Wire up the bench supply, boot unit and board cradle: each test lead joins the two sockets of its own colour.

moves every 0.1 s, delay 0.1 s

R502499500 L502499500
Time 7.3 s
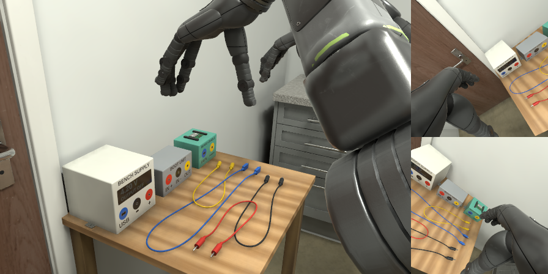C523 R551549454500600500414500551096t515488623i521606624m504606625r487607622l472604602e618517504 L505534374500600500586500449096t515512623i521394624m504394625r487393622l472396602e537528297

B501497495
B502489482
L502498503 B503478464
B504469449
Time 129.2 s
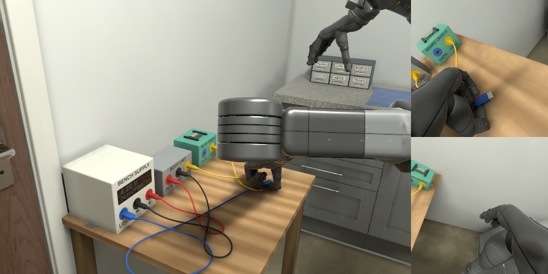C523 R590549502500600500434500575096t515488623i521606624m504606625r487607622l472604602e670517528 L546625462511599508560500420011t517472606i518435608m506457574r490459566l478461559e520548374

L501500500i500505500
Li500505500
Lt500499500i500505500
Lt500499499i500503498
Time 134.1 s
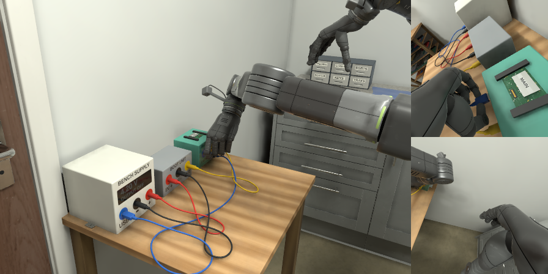C523 R590549502500600500434500575096t515488623i521606624m504606625r487607622l472604602e670517528 L510616487490600500544504590004t518467606i519441608m506456563r490458556l478459551e537549435

L497499501
L497499501
L496498502
L496498502t504480488m500499500r500499500l500500499
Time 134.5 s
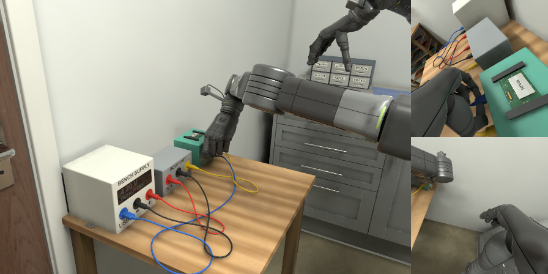C523 R591549502500600500434500575096t515488623i521606624m504606625r487607622l472604602e670517528 L509616487490600501544503590004t517467606i519440609m506456563r490458556l478459551e537550435

L497499502
hold
L498499501
hold
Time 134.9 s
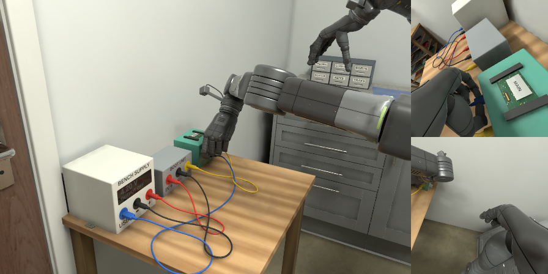C523 R591549502500600500434500575096t515488623i521606624m504606625r487607622l472604602e670517528 L508616488490600501544503590004t516466606i519440609m506455563r490457556l478459551e538550436

hold
L496498503t507475483i506526479
L494498505t507473482i506527478
L493498506t507472480i507528477
L493499505
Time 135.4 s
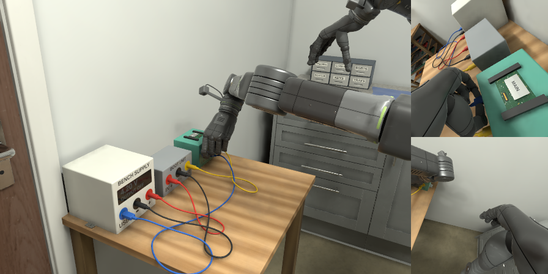C523 R591549502500600500434500575096t515488623i521606624m504606625r487607622l472604602e670517528 L508616488490600501544503590004t516467606i518440609m506455563r490457556l478459551e539551437

L494499503
L495498501t505479486i506524483
L497498499t502493496i502510495
L499498497t500501500i500501500
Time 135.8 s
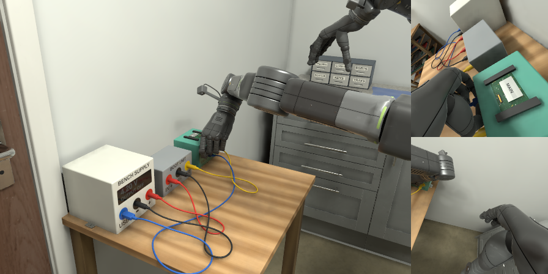C523 R591549502500600500434500575096t515488623i521606624m504606625r487607622l472604602e670517528 L506616489491600501544503590003t517465606i518439609m506455563r490457556l478459551e540551438

L501498496t500502500i500499500
L503498496t500502500i500498500
L503499496t501503500i500497499
Lt500504500i499496499
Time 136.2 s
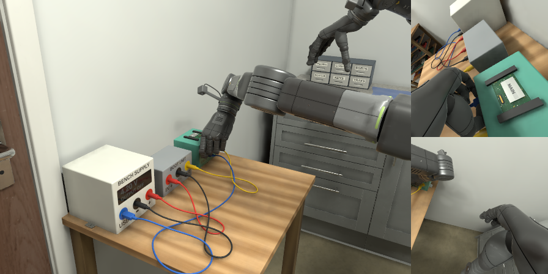C523 R590549503500600500434500575096t515488623i521606624m504606625r487607622l472604602e670517528 L506616489490599501545503589006t517468607i518438609m506455563r490457556l478459551e538551436

Lt500504500
L501498499t500503500
hold
Lt499502500
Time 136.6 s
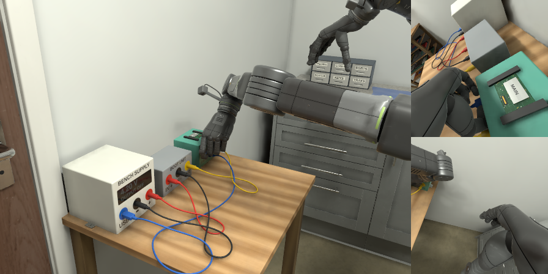C523 R590549502500600500434500575096t515488623i521606624m504606625r487607622l472604602e670517528 L507616488490600501544503590012t517471606i517434608m506455563r490457556l478459551e538550436

L503494499
L505485498
L511476495500501500500i500499500m500500501r500500501l500500501e497482494
L518470490501503500500t501499500i500500499m500501505r500502503l500501503e493473486
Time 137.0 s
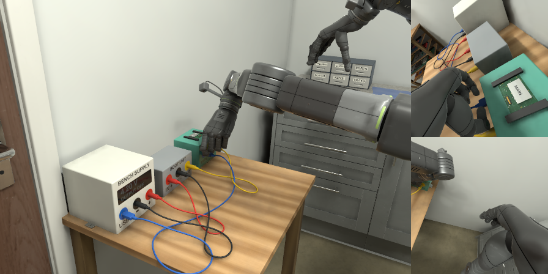C523 R590549502500600500434500575096t515488623i521606624m504606625r487607622l472604602e670517528 L508612488490600501545503589013t517473606i517434608m506455563r490457556l478459551e537549435

L525465485504508498500t501498500m500502507l501503504e489462475
L530462480507516495500m500502508r500502506l501501504e484460460
L531459478509523492500t499506500i499494500m500500506r500500504e482464451
L530458478511527491500t498512502i498488500m500500504r500501503l500500502e484471446
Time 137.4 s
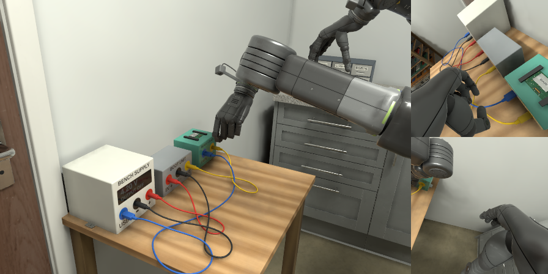C523 R591549502500600500434500575096t515488623i521606624m504606625r487607622l472604602e670517528 L519598482495599510559495581011t517471606i517434608m506457571r490459561l478461555e533534424

L528458481510527490500t497517507i498484507r500500502l500500502
L527460482508526490500t498516513i498483515m500500502r500500502
L523464486506521491500t499516515i499483516r500500502l500500502
L521469488504515493500t501518511i500483510r500500502
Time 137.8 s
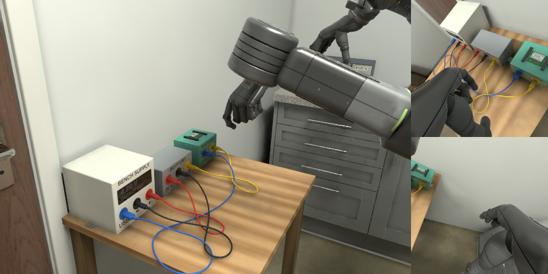C523 R590549502500600500434500575096t515488623i521606624m504606625r487607622l472604602e670517528 L531581474514597521582476552039t515490616i515414619m506457574r490459564l478460557e527525403

L515478491502509495500t503517505i501487503l500500502
L508489496t501513501i500489499r500500502
L502497499t499508499l501500501
Li500497499
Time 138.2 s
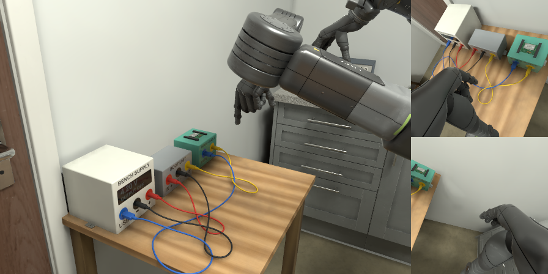C523 R590549502500600500434500575096t515488623i521606624m504606625r487607622l472604602e670517528 L536574471522595522586470542068t516510624i515396624m506457574r490459566l478460559e526523396

hold
hold
hold
hold
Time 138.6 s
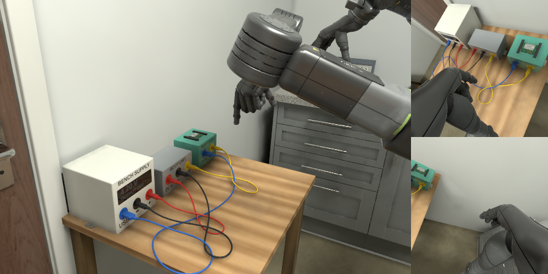C523 R590549502500600500434500575096t515488623i521606624m504606625r487607622l472604602e670517528 L536574471522595522586470542071t515512623i515395624m506457574r490459566l479461559e526523396

hold
hold
hold
hold
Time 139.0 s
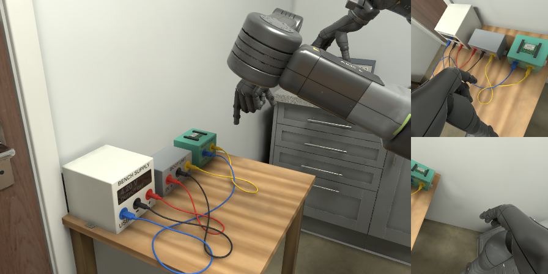C523 R590549502500600500434500575096t515488623i521606624m504606625r487607622l472604602e670517528 L536574471522595522586470542071t515512623i515395624m506457574r490459566l479461559e526523396

done
